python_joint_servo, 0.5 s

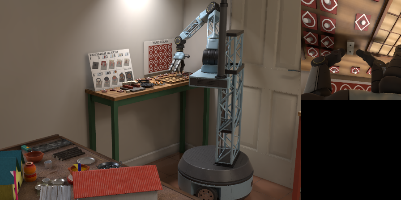R joints 84 42 46 107 -37 49 -95, 475 -472 55, 0 5 -100, 24 97 5, 32, tips 0 -29 176, 30 125 157, 0 26 178, -30 124 158. Torso joints 474. Base. Camera -699 3164 770, 36 -90 -25, -93 -37 0
arm.servo_j([1.458, 0.736, 0.802, 1.869, -0.641, 0.854, -1.657])
arm.gripper.move(0.032)
arm.move_thumb(0.000, -0.029, 0.176)
arm.move_index(0.030, 0.125, 0.157)
arm.move_middle(0.000, 0.026, 0.178)
arm.move_ring(-0.030, 0.124, 0.158)
torso.move(0.474)
base.move(0.000, 0.000, 0.000)

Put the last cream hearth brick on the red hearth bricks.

arm.servo_j([1.447, 0.752, 0.782, 1.876, -0.656, 0.830, -1.645])
arm.gripper.move(0.031)
arm.move_index(0.030, 0.125, 0.156)
arm.move_ring(-0.030, 0.125, 0.156)
